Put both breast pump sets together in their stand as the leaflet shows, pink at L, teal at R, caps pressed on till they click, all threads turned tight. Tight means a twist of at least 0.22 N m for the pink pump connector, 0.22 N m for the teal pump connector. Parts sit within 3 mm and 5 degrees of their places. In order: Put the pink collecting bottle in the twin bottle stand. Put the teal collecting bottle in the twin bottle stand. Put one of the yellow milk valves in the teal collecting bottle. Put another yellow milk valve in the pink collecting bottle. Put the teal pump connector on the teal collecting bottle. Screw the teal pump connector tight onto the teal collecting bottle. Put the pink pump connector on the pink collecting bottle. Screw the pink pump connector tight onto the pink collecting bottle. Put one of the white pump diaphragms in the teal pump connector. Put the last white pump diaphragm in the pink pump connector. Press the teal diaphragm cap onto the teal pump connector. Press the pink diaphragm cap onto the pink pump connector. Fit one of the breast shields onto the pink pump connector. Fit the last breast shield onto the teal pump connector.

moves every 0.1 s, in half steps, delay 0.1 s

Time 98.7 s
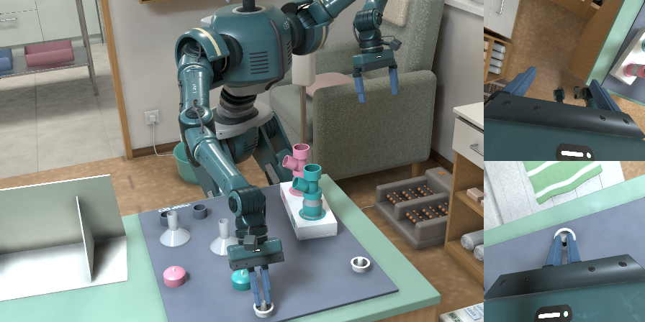C527 R499712502510588454403500478010e463648595 L588663659513595473410500456104e607585739

R509450525500496500500
R517448546500494500500e426468499
R520446565500492500500
R528446586502488500500
R534444599502484500500
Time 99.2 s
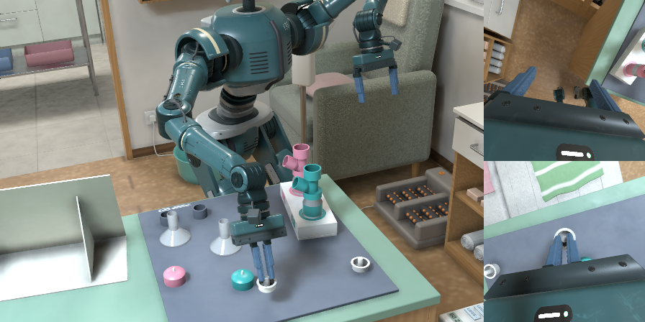C527 R502700511512588454404500473010e448641594 L588663659513595473410500456104e607585739

R537444607500480500500
R539442609500478500500
R539442609502478500500
R539444609502478500500
R539444611502476500500
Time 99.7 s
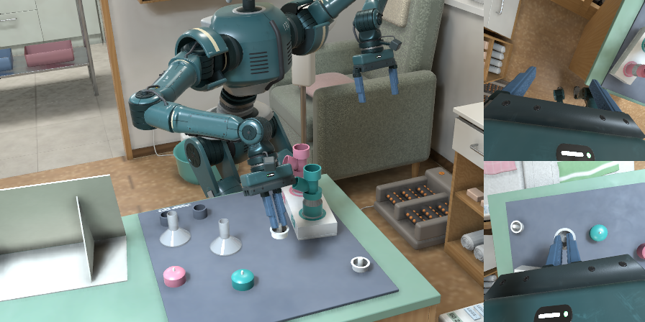C527 R510686536519588456409499459010e433636598 L588663659513595473410500456104e607585739

R541444612502478500500
R539442609500480500500
R539444607500482500500e511478493
R538446605502486500500
R533458593502490500500
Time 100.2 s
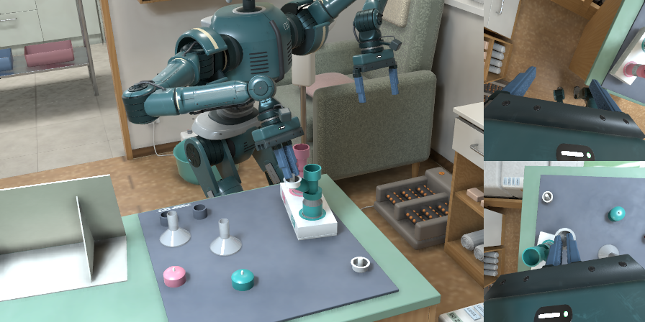C527 R521670568528588461419500441010e431632598 L588663659513595473410500456104e607585739

R523486563
R512508532
R507512511502498500500
hold
hold
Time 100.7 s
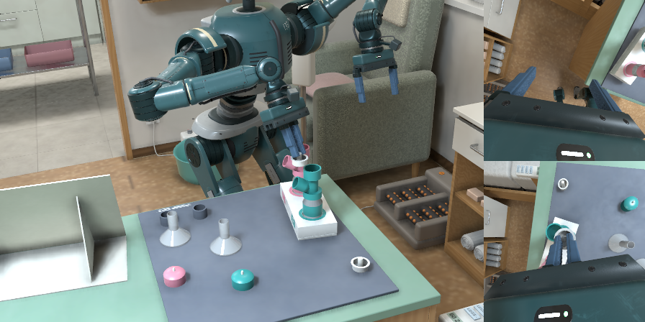C527 R526666582530588463422500437010e435630597 L588663659513595473410500456104e607585739

R500500500
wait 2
R512502499
R526502499
R534504498
R534506498
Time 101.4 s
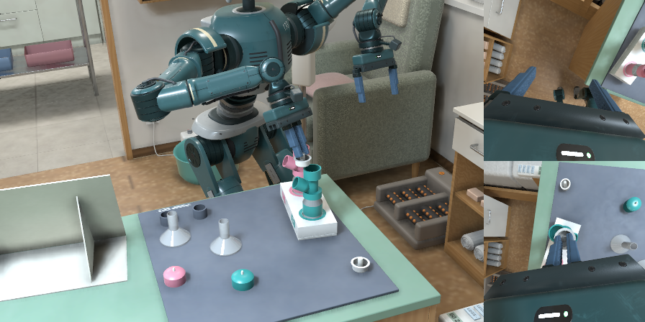C527 R528667582530588464422500437010e438630596 L588663659513595473410500456104e607585739

R522508499
R510510499
R502512500
R500514500
R498514500
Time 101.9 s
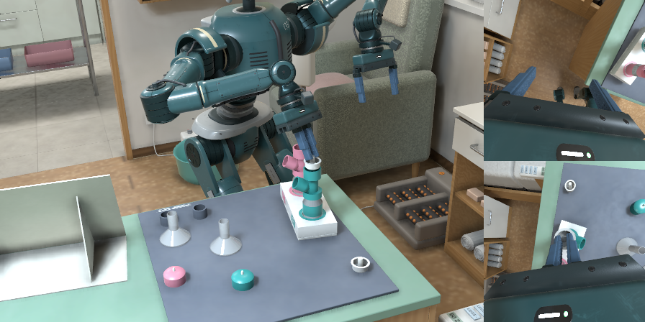C527 R533669582530588463422500437010e443631595 L588663659513595473410500456104e607585739

R500516500
R500518500
R500518500
hold
R500504500
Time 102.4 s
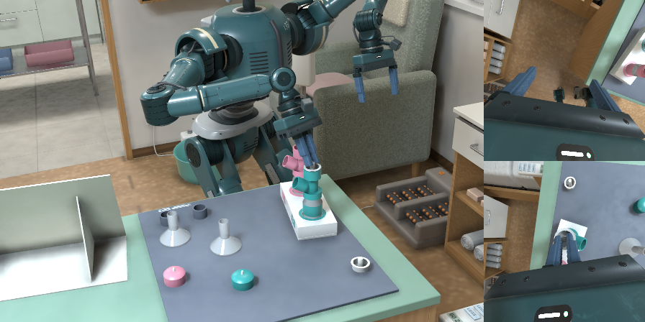C527 R533673582530588464422500437010e442633595 L588663659513595473410500456104e607585739

hold
hold
R500502500502500502517
hold
R500500500500500500500
R500500500
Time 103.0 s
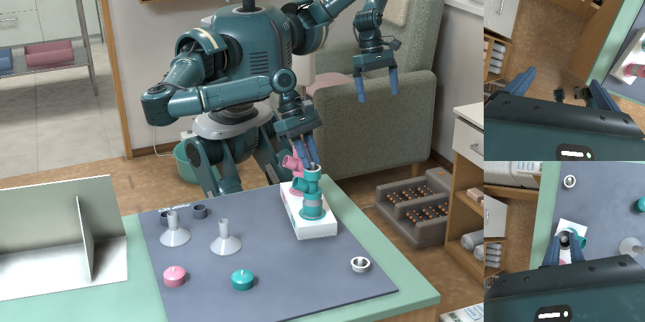C527 R533674582529589464422500437023e443633595 L588663659513595473410500456104e607585739

hold
hold
hold
R505494493
R511490479500500500507
R526502449502502500500
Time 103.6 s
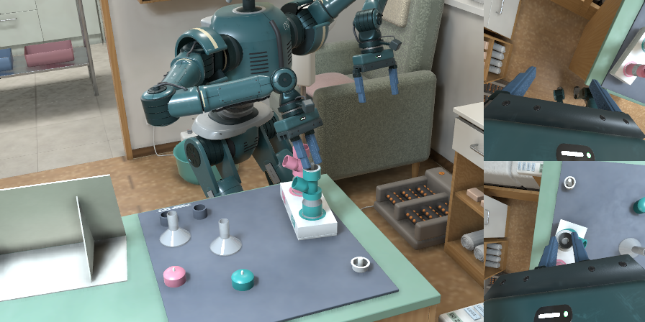C527 R534673581529588464422500437027e443633595 L588663659513595473410500456104e607585739

R539524424504502502500
R547540407506502503500e559510491
R550546399506502503500e569508492
R551544397505504505500
R550544401505504505500
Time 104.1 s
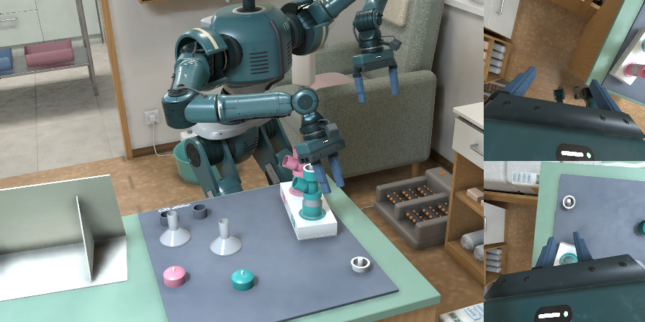C527 R545681559526591467421500439034e455635593 L588663659513595473410500456104e607585739

R547544411504504502500
R544542419502502502500
R534552434502502502500
R523576456502502502500
R511586477502502502500
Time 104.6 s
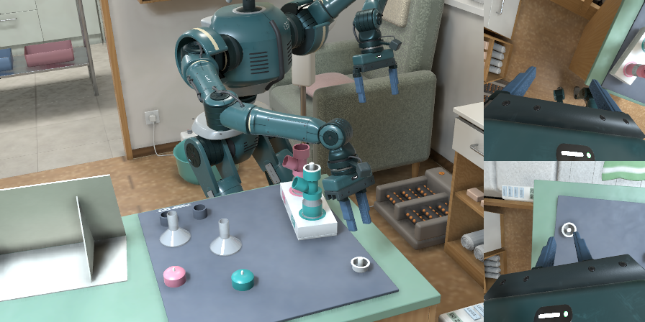C527 R556693538522593470419500441034e480639596 L588663659513595473410500456104e607585739

R503568490
R500538498
R500516500
hold
hold
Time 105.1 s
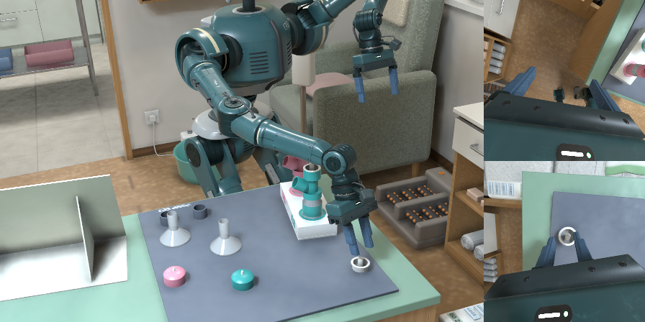C527 R557706536521593470419499441034e487645599 L588663659513595473410500456104e607585739

hold
hold
R496514498500500498491
R493526493
R493532495
R498526500
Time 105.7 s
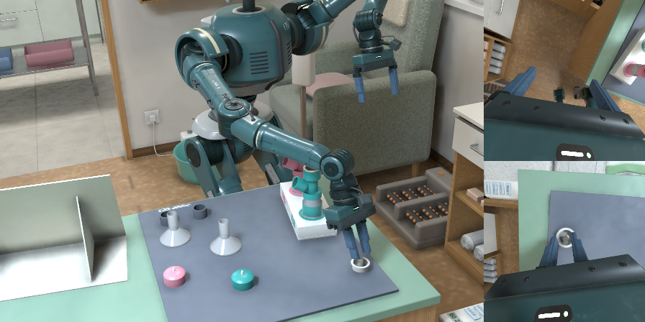C527 R556709535522593471419500441025e487646599 L588663659513595473410500456104e607585739

R500514500
hold
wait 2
R500500500500500500475
hold
hold
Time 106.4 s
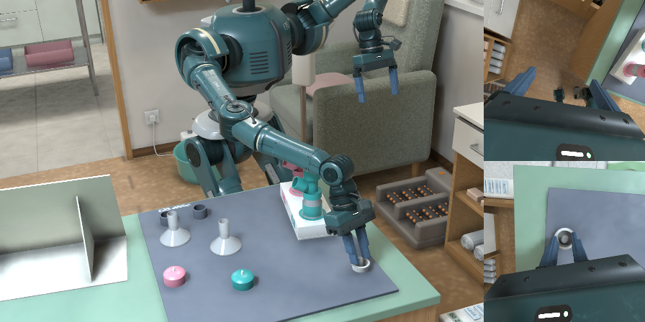C527 R556712535522593470419500441025e487648600 L588663659513595473410500456104e607585739

hold
hold
hold
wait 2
R500482502
R497458506
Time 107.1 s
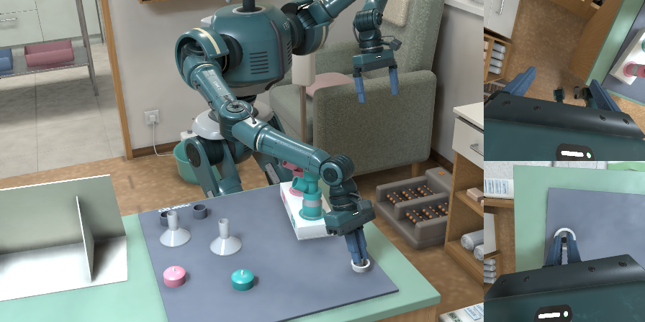C527 R556712535522593470419500441011e487648600 L588663659513595473410500456104e607585739

R492422513500498500500
R489394525500496500500
R486374533500496500500
R486370535500494500500
R486368535502492500500
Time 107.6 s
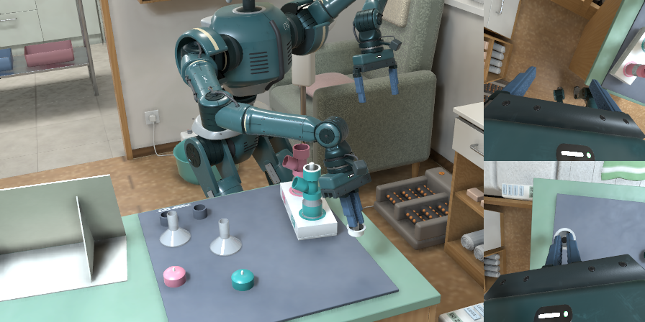C527 R553687541523593470420500440011e477638595 L588663659513595473410500456104e607585739

R484370536502492500500
R477374542500492500500
R464384550500490502500
R440414563502490502500
R420448579502492500500
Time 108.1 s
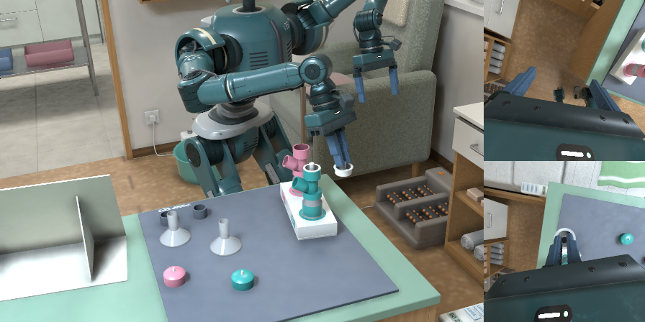C527 R546655552524593472425500434011e466625593 L588663659513595473410500456104e607585739

R416476595500492500500
R427494608500490500500e406498513
R453502621502490502500e434496512
R478504628502492502500e469500506
R488516630502494502500e488502503
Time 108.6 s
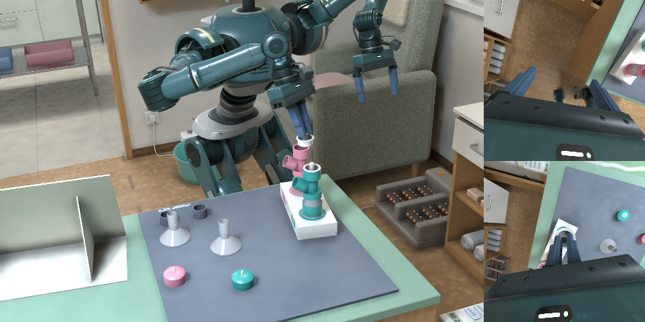C527 R528650580527593474431500428011e443624595 L588663659513595473410500456104e607585739

R487532625502494500500
R476552614502494500500
R470566595
R477562560502498500500
R488548531
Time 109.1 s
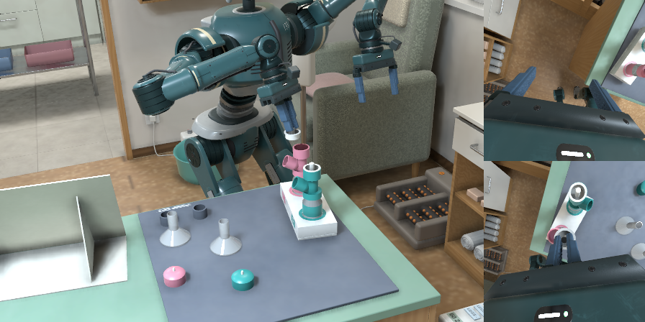C527 R523660607528593475434500425011e439626596 L588663659513595473410500456104e607585739

R497526510
hold
hold
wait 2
R512502501
R526502503
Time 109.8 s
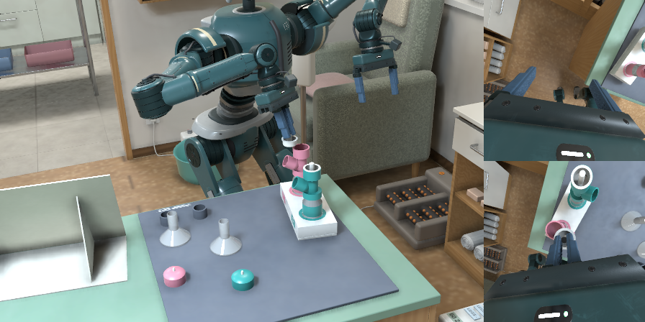C527 R521667611528593476434500425011e438629596 L588663659513595473410500456104e607585739

R534504502502500500500
R534504502
R524508503502500500500
R510510501
R502512498
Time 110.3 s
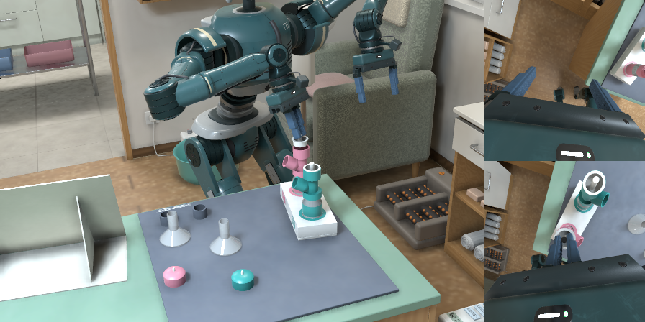C527 R529668612527593477434501425011e446629594 L588663659513595473410500456104e607585739

R500512500
R500514500
R500516500
R500516500
R500516500
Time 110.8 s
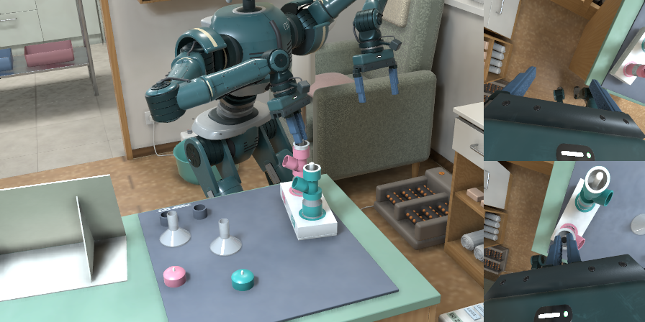C527 R529671612527593477434501425011e446631594 L588663659513595473410500456104e607585739

R500512500
hold
hold
R500502500500500500516
hold
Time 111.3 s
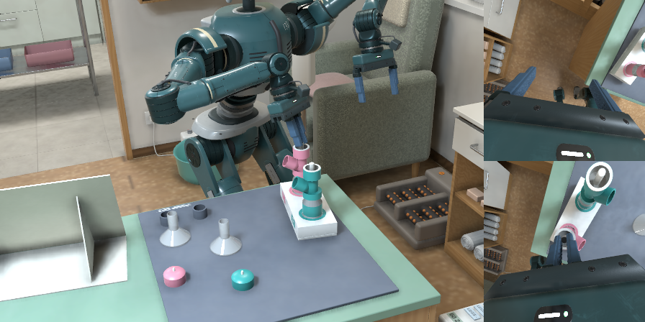C527 R529673612528593477434501425011e446632594 L588663659513595473410500456104e607585739

hold
hold
hold
hold
R497484494
R492466483500502500540
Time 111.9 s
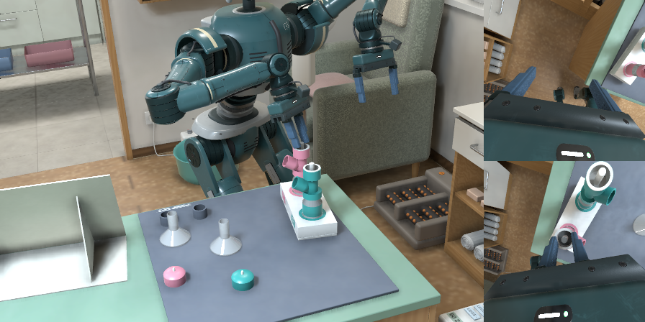C527 R529674612528593477434501425027e446632594 L588663659513595473410500456104e607585739

R477450455500506500540
R465442425500510500540e452474514
R464446401500514500536
R471458388500516500500
R481474377500520500500
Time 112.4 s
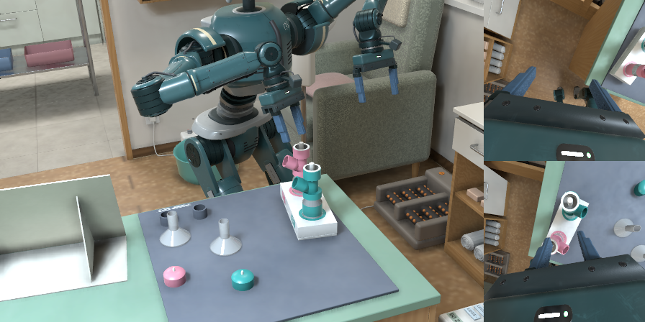C527 R523661597526593475429501430054e437627596 L588663659513595473410500456104e607585739

R485490373500522500500
R473498372500522500500
R456502380498524500500
R433502389498526500500
R417508401498526500500
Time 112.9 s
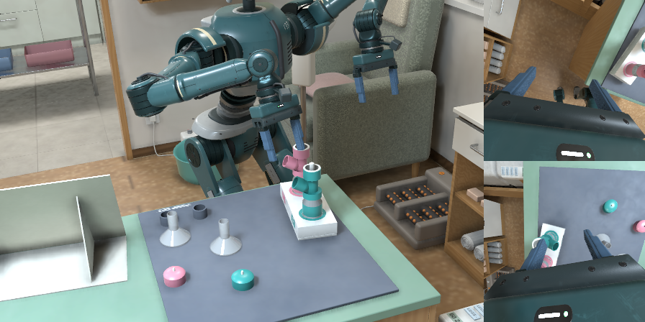C527 R516658564521593471417501445072e434628597 L588663659513595473410500456104e607585739

R412528411498526500500
R423552420498524500500
R442580431498522502500e481514506
R459604441498522502500e494516503
R470618448498522500500
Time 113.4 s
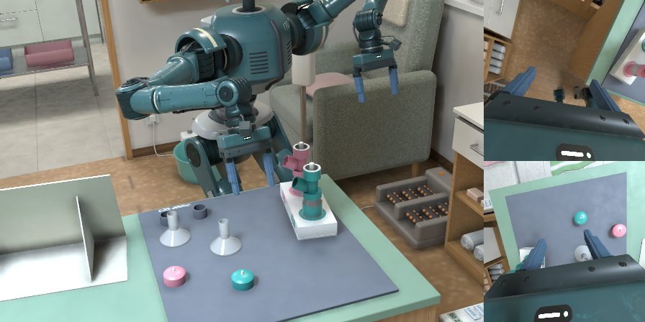C527 R496668541513593466407501465072e427630600 L588663659513595473410500456104e607585739

R477618453498518500500
R481614457498514500500
R484608462500512500500
R491584475
R497556490
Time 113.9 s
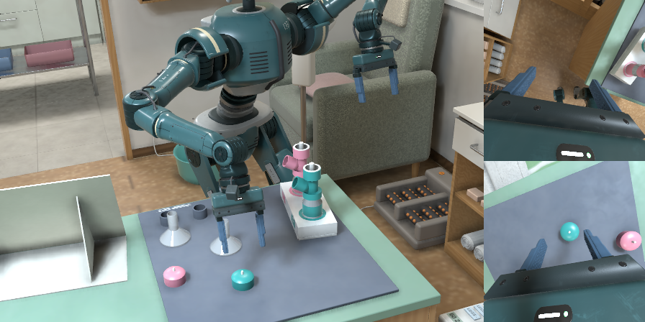C527 R489698528508593464402500480072e430638599 L588663659513595473410500456104e607585739

R500526498498500500500
R502510500
hold
R502500502
hold
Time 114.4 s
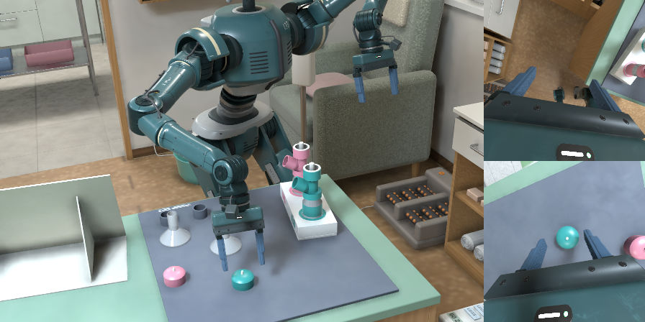C527 R489706527507593464402500480072e432640599 L588663659513595473410500456104e607585739

hold
hold
R496510498500500500492
R494524497
R494538499
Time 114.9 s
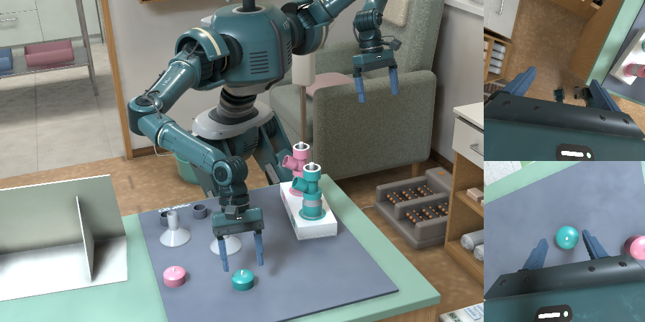C527 R488707527507593464402500480064e432640599 L588663659513595473410500456104e607585739

R498544500
R498538500
R500524500
R500510500
R500504500
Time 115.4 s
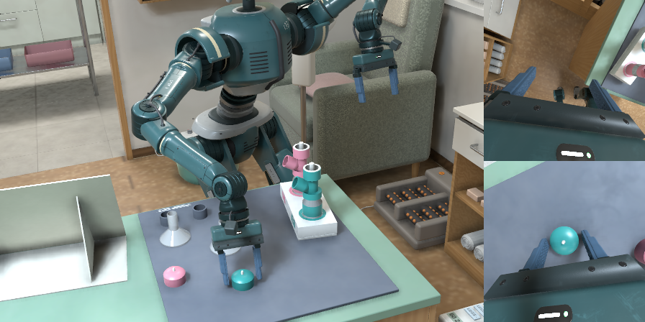C527 R488716527508593464402500480064e433643599 L588663659513595473410500456104e607585739

hold
hold
R500500500500500500474
hold
hold
hold
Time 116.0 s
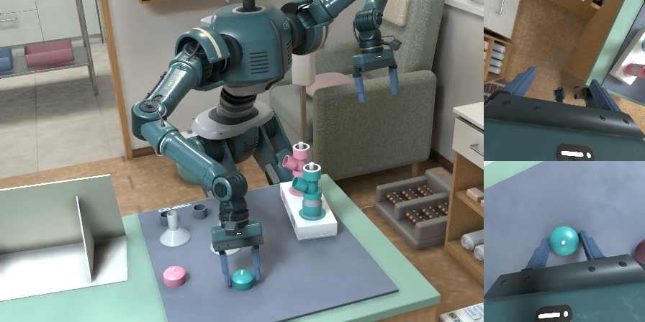C527 R488716527508593464402500480054e434644599 L588663659513595473410500456104e607585739

hold
hold
hold
hold
R503484504
R508466513
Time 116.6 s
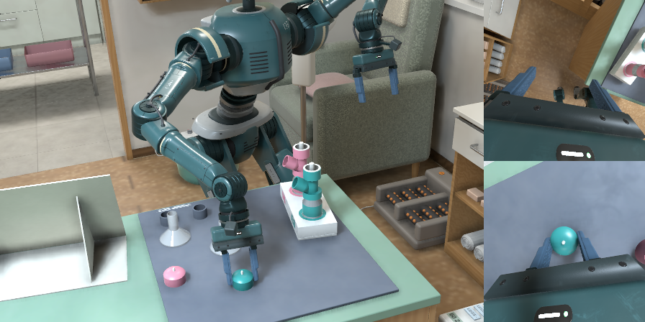C527 R488716527507593464402500480048e434644599 L588663659513595473410500456104e607585739

R526446535500494500500
R541434561500488500500
R553428577500482500500e475470507
R556426583500478502500 Le496496500
R558426586502474502500
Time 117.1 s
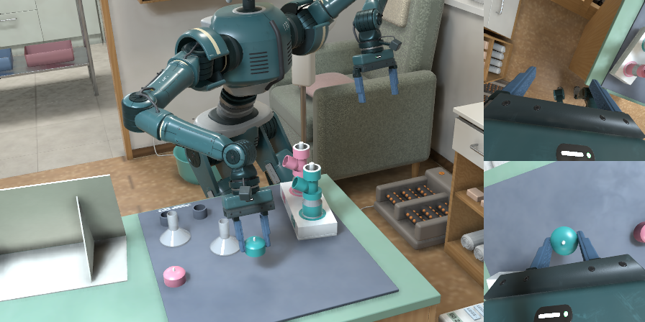C527 R497700540511593464404500471048e428638600 L588663659513595473410500456104e607585739

R560424588502472500500
R558424586502472500500
R560424586500472500500
R560424586500474500500
R560424588502476500500
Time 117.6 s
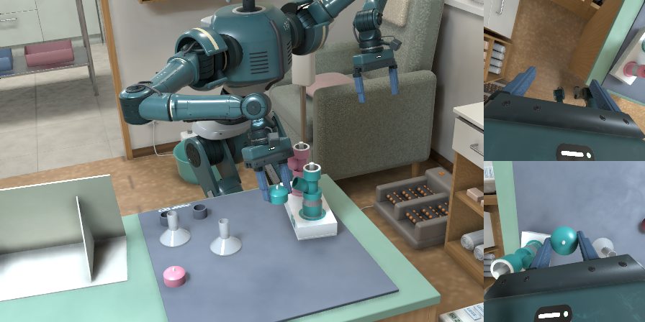C527 R512680564519593468414500448048e428633600 L588663659513595473410500456104e607584739

R554428583502480500500
R551438577502484500500
R538468553
R521500529
R509510511
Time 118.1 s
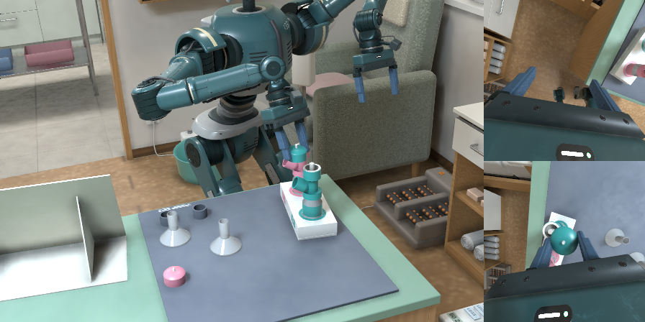C527 R524666581523593471422500438048e438630596 L588663659513595473410500456104e607584739

hold
hold
hold
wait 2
R508502499497498494500
R518504498495498487500
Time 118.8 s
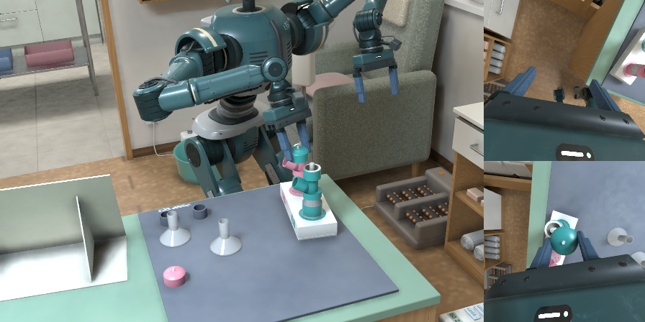C527 R525667583523593472422500438048e439630596 L588663659513595473410500456104e607584739

R527508495496500481500
R529512495496500479500
R523516497498500486500
R512518497499500492500
R506516499
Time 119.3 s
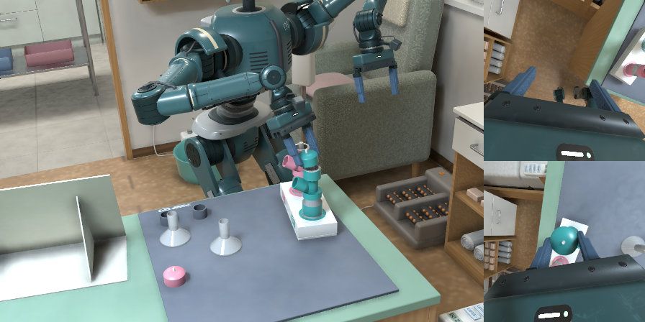C527 R531670582536588469423509437048e437632596 L588663659513595473410500456104e607584739

R502514500e500496500
R504510500
R506504499
R508502499
R508502499500500502500
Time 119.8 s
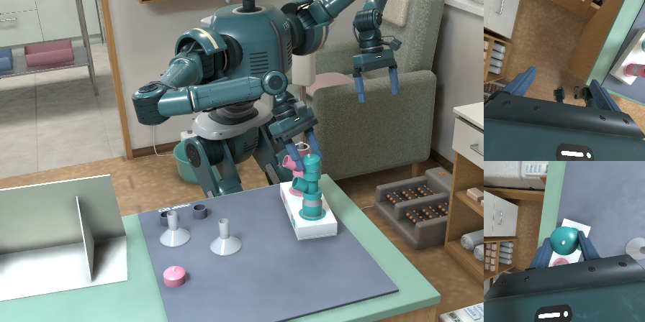C527 R532673582537587469423510437050e437633596 L588663659513595473410500456104e606584739

R506504499501500510500
R504504500502500518500
R502506502504500521500
R498506502504500519500
R496506500
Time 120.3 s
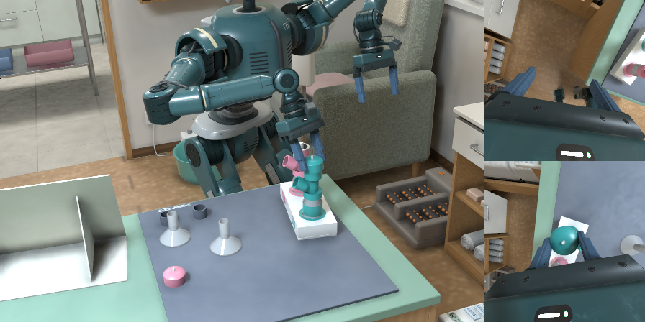C527 R534674582526592470422502437050e444632594 L588663659513595473410500456104e606584739

R496508500500500504500
R498514500
R500518500
R498518500
hold
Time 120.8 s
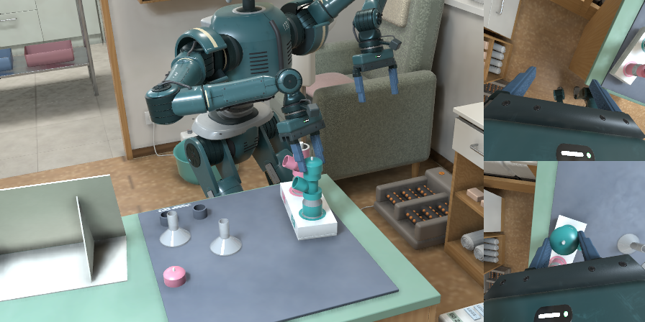C527 R533675582524592470422499437050e446632594 L588663659513595473410500456104e607584739

hold
hold
R500504500
R500494500
R500492498500498500500
R500492500500498496500
